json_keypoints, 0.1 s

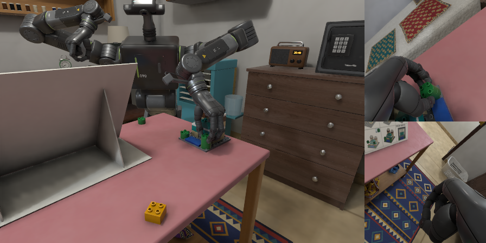R 357 -241 233, 0 0 -100, 87 -50 -1, 0, tips 17 42 104, 19 52 106, 6 44 63, -10 43 57, -22 41 52. L 642 254 45, 4 -3 -100, -70 -71 -1, 23, tips 15 -28 124, 25 -65 125, 5 -66 124, -11 -43 56, -22 -42 51. Base. Camera 1223 198 317, -93 -3 -36, -3 100 0
{"right": {"points": [357.2, -240.8, 352.6, 347.9, -235.5, 232.7, 365.3, -245.5, 232.6], "thumb": [17.2, 42.1, 104.0], "index": [19.3, 52.2, 106.2], "middle": [6.4, 44.2, 63.0], "ring": [-10.1, 42.9, 56.5], "little": [-21.9, 41.4, 51.6]}, "left": {"points": [637.0, 257.5, 164.8, 627.0, 238.7, 44.7, 657.0, 269.2, 45.1], "thumb": [14.6, -27.8, 123.9], "index": [24.6, -65.4, 125.4], "middle": [5.1, -65.9, 124.2], "ring": [-10.5, -43.3, 55.7], "little": [-22.0, -41.8, 51.0]}, "base": [0.0, 0.0, 0.000]}

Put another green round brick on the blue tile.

{"right": {"points": [358.0, -240.4, 353.0, 348.8, -235.2, 233.1, 366.2, -245.2, 233.0], "thumb": [17.2, 39.1, 105.0], "index": [19.3, 54.2, 107.2], "middle": [6.4, 45.2, 62.0], "ring": [-10.1, 43.8, 54.9], "little": [-21.8, 42.1, 50.0]}, "left": {"points": [636.7, 257.3, 163.8, 630.8, 243.0, 43.9, 651.7, 264.2, 44.0], "thumb": [14.6, -26.8, 123.9], "index": [24.6, -65.4, 124.4], "middle": [5.1, -65.9, 123.2], "ring": [-10.8, -43.6, 55.5], "little": [-21.2, -40.9, 51.7]}}
